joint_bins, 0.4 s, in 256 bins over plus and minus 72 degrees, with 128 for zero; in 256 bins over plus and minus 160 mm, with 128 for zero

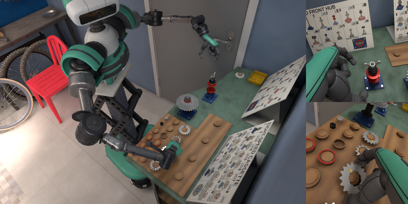R joints 73 62 -109 75 140 -57 -81, 398 -303 26, -28 10 -96, 31 95 1, 72, tips 15 4 124, 24 91 125, 6 92 125, -10 40 63, -21 39 57. L joints 45 59 -39 101 79 -60 25, 525 213 251, -8 -42 -90, -98 19 -1, 40, tips 15 -9 117, 15 -85 118, 6 -43 75, -9 -40 66, -21 -39 60. Torso joints 382. Base. Camera 567 -792 995, -26 62 -74, 95 28 -10

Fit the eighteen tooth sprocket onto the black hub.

133 133 129 136 124 126 134 153 128 128 128 128 128 128 128 127 128 128 128 126 128 129 126 128 128 128 128 128 128 128 107 128 128 128 128 128 128 128 128 128 128 128 128 128 128 128 128 128 128 128
